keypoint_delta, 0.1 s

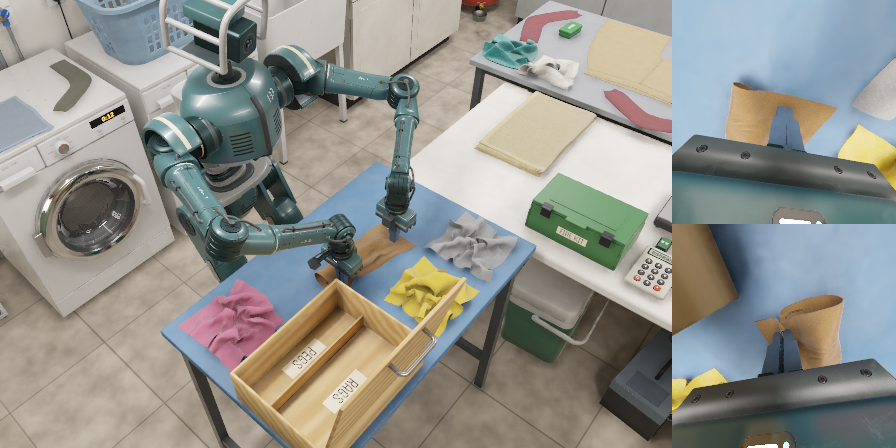R -28 1268 1019, 0 100 2, -73 -1 68, 3. L 125 1269 1178, -2 100 1, 75 3 -66, 0. Base. Camera 2084, -3 72 70, 100 4 0

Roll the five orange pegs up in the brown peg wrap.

R500502500502500497496500503 L500504501504500498497500504 B500500500
